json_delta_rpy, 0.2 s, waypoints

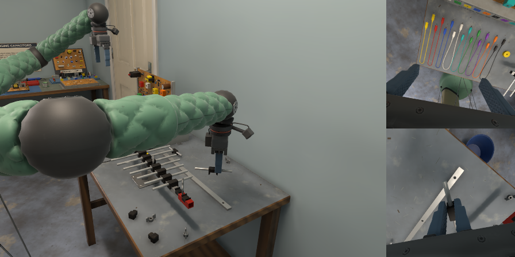R 901 -86 130, 1 0 -100, -30 -96 0, 15. L 491 535 368, 0 0 -100, 47 -88 0, 110. Camera 674 -834 577, 17 91 -38, 98 -17 3

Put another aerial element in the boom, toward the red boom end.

{"right": {"position": {"x": -47.7, "y": -24.2, "z": 25.7}, "rotation": {"roll": -0.2, "pitch": 0.7, "yaw": 14.5}, "grip": 0.00}, "left": {"position": {"x": -0.4, "y": -0.8, "z": 0.6}, "rotation": {"roll": 0.0, "pitch": 0.0, "yaw": -0.1}}}
